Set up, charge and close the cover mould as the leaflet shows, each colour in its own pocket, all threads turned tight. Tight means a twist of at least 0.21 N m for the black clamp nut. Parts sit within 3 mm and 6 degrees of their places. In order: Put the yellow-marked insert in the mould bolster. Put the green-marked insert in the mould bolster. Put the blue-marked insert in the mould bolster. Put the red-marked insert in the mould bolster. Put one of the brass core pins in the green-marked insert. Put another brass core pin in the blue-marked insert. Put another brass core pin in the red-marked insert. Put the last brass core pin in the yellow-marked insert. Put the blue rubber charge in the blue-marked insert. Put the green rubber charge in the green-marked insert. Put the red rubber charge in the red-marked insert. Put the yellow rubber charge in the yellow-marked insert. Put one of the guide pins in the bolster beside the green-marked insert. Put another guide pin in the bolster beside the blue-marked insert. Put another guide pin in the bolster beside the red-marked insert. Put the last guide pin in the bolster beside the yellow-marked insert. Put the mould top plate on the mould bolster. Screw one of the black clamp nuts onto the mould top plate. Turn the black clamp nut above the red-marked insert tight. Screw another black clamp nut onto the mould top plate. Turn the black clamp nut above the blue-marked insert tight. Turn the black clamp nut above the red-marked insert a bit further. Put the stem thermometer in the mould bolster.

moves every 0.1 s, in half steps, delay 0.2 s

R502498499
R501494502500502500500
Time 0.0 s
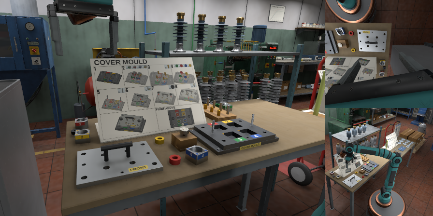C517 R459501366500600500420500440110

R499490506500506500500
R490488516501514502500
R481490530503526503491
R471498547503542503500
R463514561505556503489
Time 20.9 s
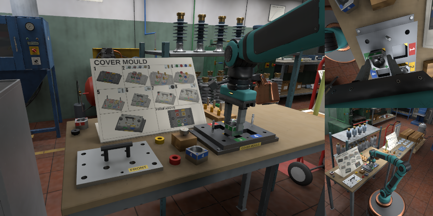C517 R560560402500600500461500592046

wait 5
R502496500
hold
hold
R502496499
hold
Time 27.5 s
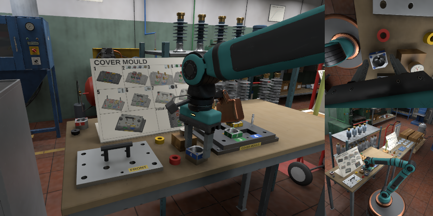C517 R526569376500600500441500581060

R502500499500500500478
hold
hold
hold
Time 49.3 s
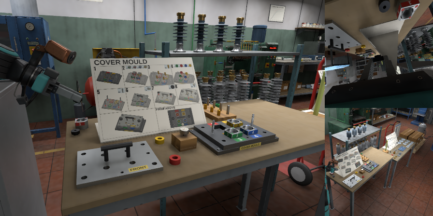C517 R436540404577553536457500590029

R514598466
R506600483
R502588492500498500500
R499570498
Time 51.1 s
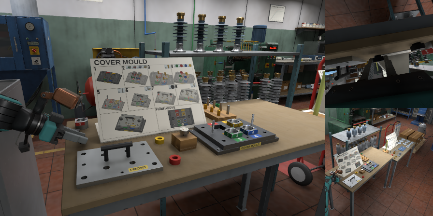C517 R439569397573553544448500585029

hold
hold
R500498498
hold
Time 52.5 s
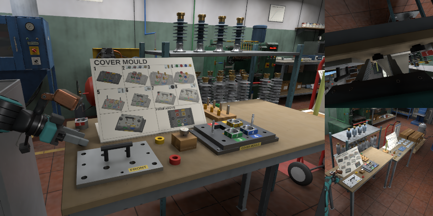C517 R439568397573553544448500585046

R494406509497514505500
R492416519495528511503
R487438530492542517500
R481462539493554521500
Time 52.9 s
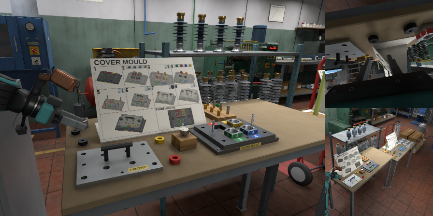C517 R438553399574556538455500589049

R477482546492562525500
R476492548494568527506
R476498550497570530500
R476502550499570529504
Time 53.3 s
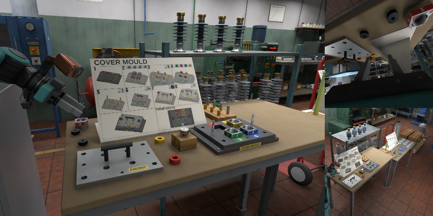C517 R435548406573567509488499599055

R476504550503570530500
R476508548506570528500
R476510548510570529500
R478512548512570527503
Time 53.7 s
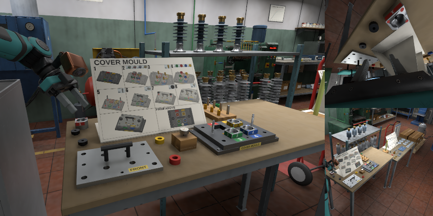C517 R431549415558580482530499595059

R479514546514570526500
R481518545517570523500
R482522543520570521500
R483528539520566519500
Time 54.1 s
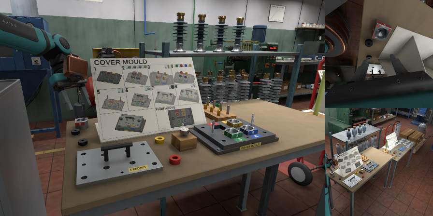C517 R426551424534589470567499575062

R485534536521562515500
R487538528520552513500
R492538519515538508500
R496534509509524504500
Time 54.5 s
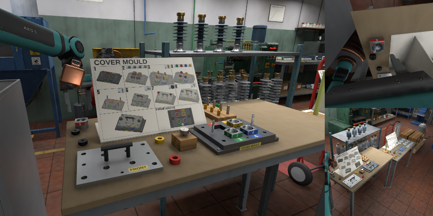C517 R424557431514595473590499544062

R497526503
R500514500
hold
R501500496502500500500
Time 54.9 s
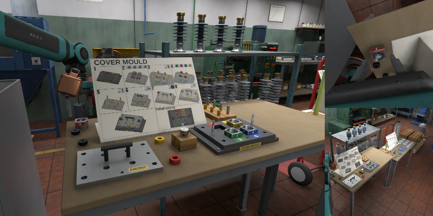C517 R423563432510596475594499534062

hold
hold
hold
R500506498
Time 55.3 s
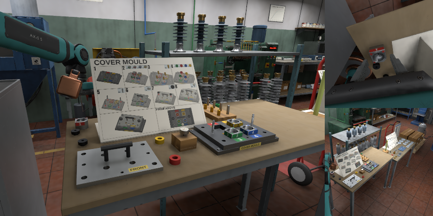C517 R423563432509597476594499534062

R499516498
R499526498
R499526498
R501518496500498502500
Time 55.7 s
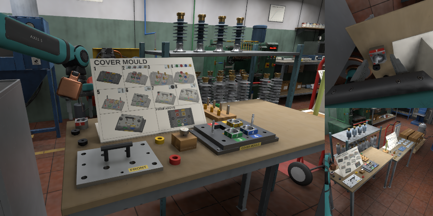C517 R423566432509597476594499534062

hold
hold
hold
R499498498500500500476
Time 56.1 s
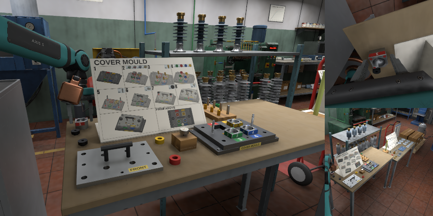C517 R423568432509597476594500535062

hold
R500498498
hold
hold
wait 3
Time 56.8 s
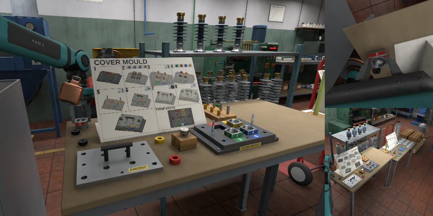C517 R423568432509597475594500535046

R499496498
R499488496500500498490
R496480493500496498500
R492462482502490500500
R486448470502480500500
R484434453500470500500
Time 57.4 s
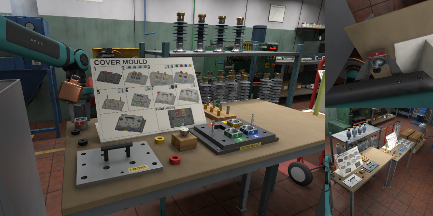C517 R422566431510597476593500537046

R484430439500464500500
R487432423500458500500
R494438412500456500500
R501446406500454500500
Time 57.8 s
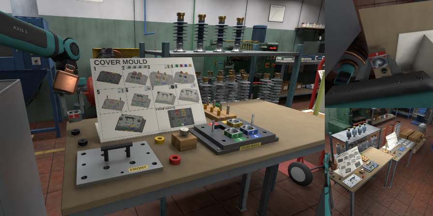C517 R419555422514597479583500556046

R506452403500456500500
R511458402500456500500
R513460400500456498500
R517464399499454498500
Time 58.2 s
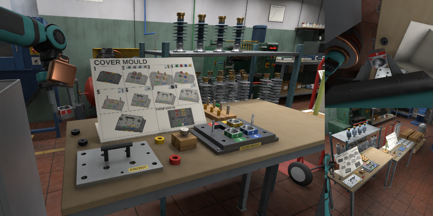C517 R420547405519597484565500576046

R522466398499454498500
R523470401500454500500
R526472399500456500500
R528474400500456500500
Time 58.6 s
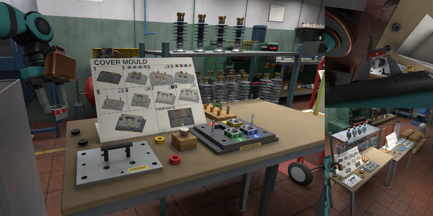C517 R424542388523597490540500591046

R530476398500456498500
R531478401500454498500
R533480401500454498500
R535480401500456498500
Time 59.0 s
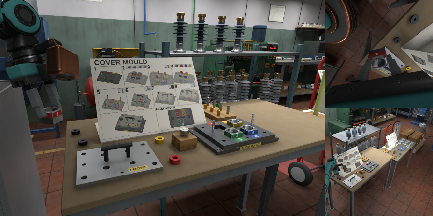C517 R429539370525597497514500599046

R539482402498456500500
R541484403500456500500
R545486406500454498500
R549488407500454498500
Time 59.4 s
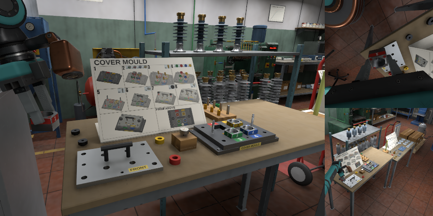C517 R436536353525597504486500599046

R554490410500456498500
R558498417499456498500
R562504428499458498500
R558512444499464498500
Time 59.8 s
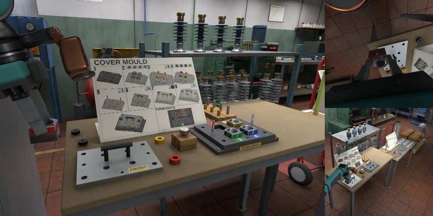C517 R445535337523597511459499591046

R551518458500472500500
R535522475500482500500
R520520486
R506512493
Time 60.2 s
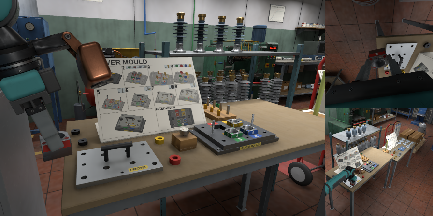C517 R455539329521597515442500582046

hold
hold
hold
hold
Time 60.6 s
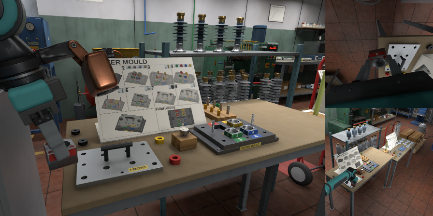C517 R455541329521597515441500581046

hold
R498496500
R498496501
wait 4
B500498502
B501494504
R499496498500498500500 B502489507
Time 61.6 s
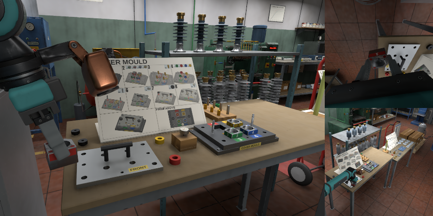C517 R455541329521597515441500581046

B503484511
B503480515
B504476518
B505471520
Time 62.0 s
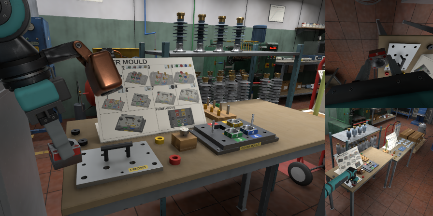C517 R458541329520597516439500579046

B505467523
B506463527
B507459530
B508455532
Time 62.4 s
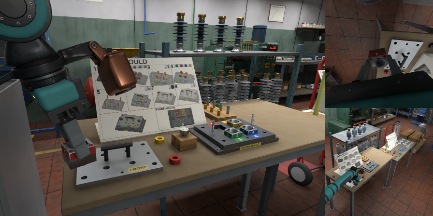C517 R465541330519597517434500575046

B509452534
R500496498 B510449537
B510445540
B511442542
